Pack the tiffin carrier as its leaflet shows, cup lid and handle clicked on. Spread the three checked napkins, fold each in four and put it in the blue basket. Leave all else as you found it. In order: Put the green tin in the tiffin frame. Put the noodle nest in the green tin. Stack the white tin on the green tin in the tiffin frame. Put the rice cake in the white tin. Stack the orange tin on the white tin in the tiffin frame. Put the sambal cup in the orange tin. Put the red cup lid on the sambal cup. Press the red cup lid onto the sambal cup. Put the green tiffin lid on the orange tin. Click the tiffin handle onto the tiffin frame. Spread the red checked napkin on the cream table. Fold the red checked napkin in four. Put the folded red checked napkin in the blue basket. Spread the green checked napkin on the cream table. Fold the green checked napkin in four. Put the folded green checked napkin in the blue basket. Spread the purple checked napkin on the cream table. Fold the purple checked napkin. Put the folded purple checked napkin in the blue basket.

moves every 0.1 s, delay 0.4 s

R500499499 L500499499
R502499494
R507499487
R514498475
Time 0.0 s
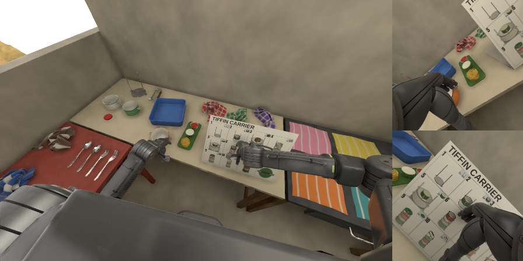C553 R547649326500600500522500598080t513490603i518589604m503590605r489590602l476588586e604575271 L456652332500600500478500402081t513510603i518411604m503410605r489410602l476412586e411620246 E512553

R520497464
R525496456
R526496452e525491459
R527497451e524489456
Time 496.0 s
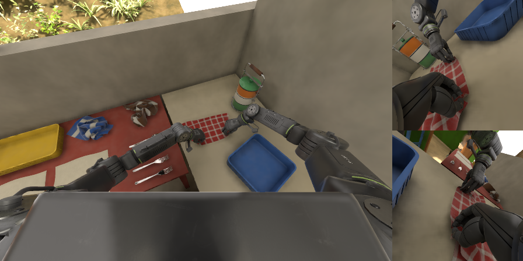C560 R543671345499600499400499493000t514539599i519551603m505551603r492534552l482533547e587592289 L499671332501600500413501451000t514463600i519450604m505450603r492466552l483467546e421614276 E500560

R497503499i499493498m500493497r500501498l500501498 L502502501i499507498r500499498l500499499
Rt500509496
Rl500501499 Lt501489496m500506498
R499502499i499493498r500501499 Lr499499499l500499500
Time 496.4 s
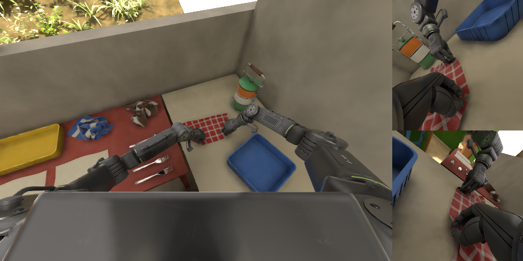C560 R542671346499600499400499493000t514539600i520550604m505550604r492534550l482534544e587593289 L500671333501600500413501451000t514463601i519451604m505451603r492466550l482467544e422614277 E500560

Li499508497
Rt500510496 Lt501488495m500506497
Rr499501499 Lr500499499
Ri499492497
hold
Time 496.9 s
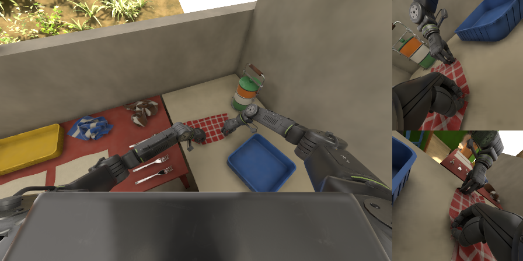C560 R541671346499600499400499493000t515539601i520549604m505550604r492535547l482535543e587593289 L500671333501600500413501451000t515463601i520451604m505451604r491465548l482465543e422614277 E500560

Rm500493497
hold
R500500498 L500500499
R500494498e498492500 L500494499e501491501
R500484499e498483500 L500484499e501482501
R499474499t500511495m499493497e499475501 L499475500t500488495i498509497m499507497e501474501
R499470498i498492497e500472501 L499470499e500472501
R499472498e498473501 L499472498e501473501
R500479499e496479501 L500479499e502477501
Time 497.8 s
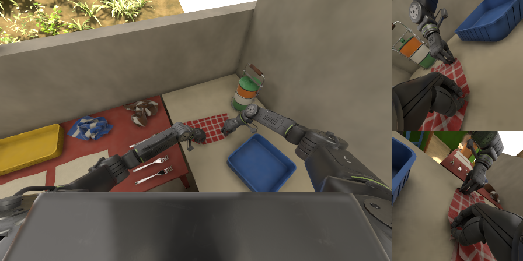C560 R541671345499600499400499493000t515539601i520550604m506549604r491536547l482535543e587591289 L500671332501600500413501451000t515463602i520451605m505451604r491464547l482465543e422613277 E500560

L500489499i499510496e502486500
hold
R499499499
Lt500487495
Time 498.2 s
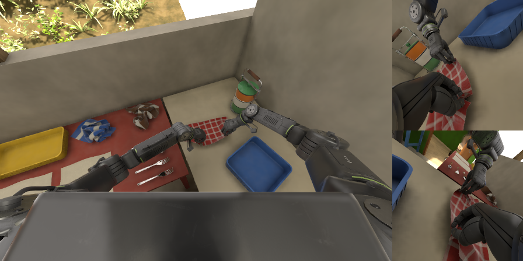C560 R541671345499600499400499493000t515539601i520550605m505548604r491536547l482535543e587591289 L500671333501600500413501451000t514463602i519451605m504452604r491464547l482465543e422613277 E500560

L499499499
hold
Lt500487494m500508496
R499495499 L499495498i498511496
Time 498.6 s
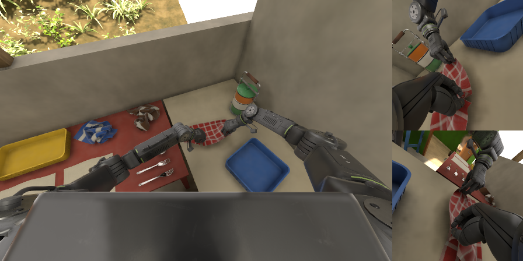C560 R541672345499600499400499493000t515539601i520550605m505548604r491536547l482535543e587593289 L500672332501600500413501451000t515463602i520451605m504452604r491464547l482465543e422614276 E500560

R499490498 L499490498
R499481498501501501500 L498482496501499499500
R498475497501502501500 L497476495i497511496
R498470497500503501500 L497471494501499498500
R498468497500503502500 L497469494501499498500
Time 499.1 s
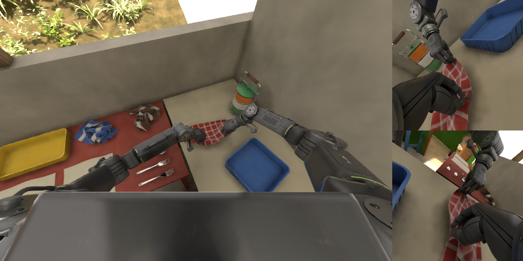C560 R541671345499600499400499493000t515539601i520550605m505548604r491536547l482535543e587592288 L500670332501600500413501451000t515463602i521451605m505452604r491464547l482465543e422614276 E500560

R497468498 L497468495501499498500
R497468498500502502500 L496469495501498498500
R497468497500503502500 L497469495
R498468497500503502500 L497469494501498499500
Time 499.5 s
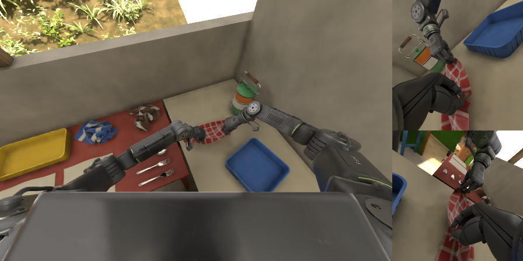C560 R541662344498600500400498496000t515539601i520550605m505548604r491536547l482535543e593589287 L500662331502600501414503450000t514463602i520451605m505452604r491464547l482465543e418613276 E500560

R498468497500503502500e512485498 L497469494501499499500
R498468497500502502500 L497469494501499498500
R498469496500502502500 L497469493501499498500
R498469494500502502500 L498469492501499498500
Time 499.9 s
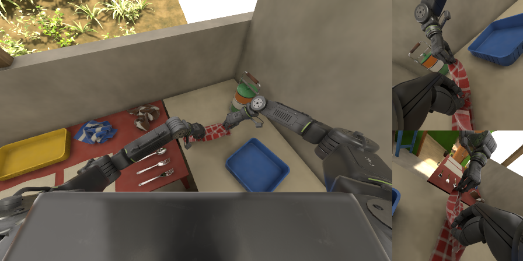C560 R540651344495600500400496499000t515539601i520550605m505548604r491536547l482535543e598585285 L499651329504600503415505448000t514463602i520451605m505452604r491464547l482465543e415612275 E500560

R499470491500502502500 L498469490501499498500
R500470489500501503500 L499470489501499498500
R501470489500501503500 L500470488501499498500
R501470489500501503500 L500471488501499498500
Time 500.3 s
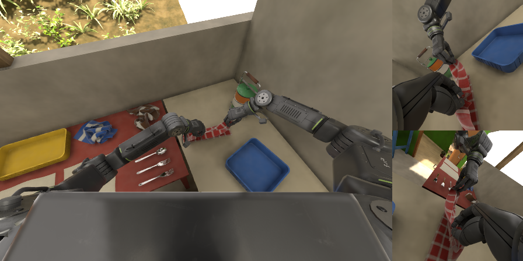C560 R539641343493600501400493502000t515539601i520550605m505548604r491536547l482535543e602580283 L498641328506600504416507447000t514463602i520451605m505452604r491464547l482465543e412610276 E500560

R500470488 L500470488501499498500
R500470488500501502500 L500470488501499498500e495493507
R500470488500501503500 L500470488501499498500e492488512
R500470488500502503500 L500470488502499498500e489484516
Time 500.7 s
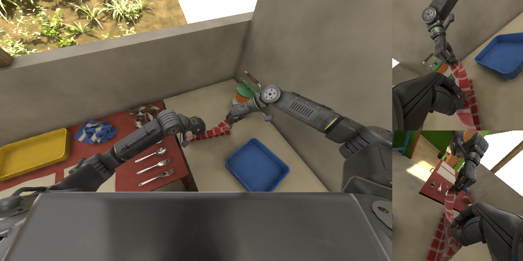C560 R540631340490600501401490503000t515539601i520550605m505548604r491536547l482535543e606576280 L498631324508600506417510446000t514463602i520451605m505452604r491464547l482465543e411610276 E500560

R500470488 L500471488501499498500e489481518
R501470488500501502500 L500471487501500498500e489479519
R500470488500501503500 L500470488501500497500e490478519
R501471488499501503500 L499471488e491478518
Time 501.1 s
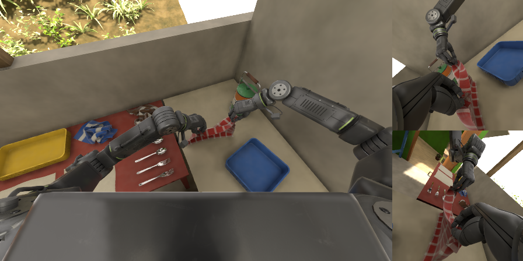C560 R540620336487599502401487505000t515539601i520550605m505548604r491536547l482535543e610572277 L498620320511599508418513445000t514463602i520451605m505452604r491464547l482465543e409606279 E500560

R500474490499501503500 L499474489501499498500e493480516
R500479491 L499479491e495483513
R500487494 L499486494e497488509
Le498493505
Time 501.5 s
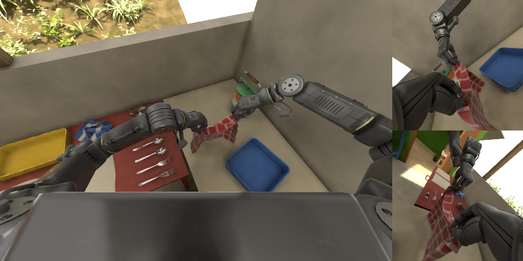C560 R540611332485599502401485506000t515539601i520550605m505548604r491536547l482535543e613568273 L499611317513599509418516445000t514463602i520451605m505452604r491464547l482465543e405599285 E500560

R499497498
hold
hold
hold
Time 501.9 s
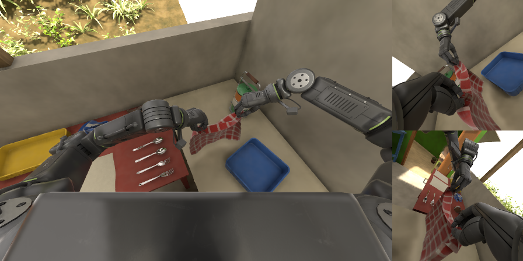C560 R540606331483599501402483507000t515539601i520550605m505548604r491536547l482535543e615566272 L498606315514599510419517444000t514463602i520451605m505452604r491464547l482465543e404595289 E500560

hold
hold
hold
hold
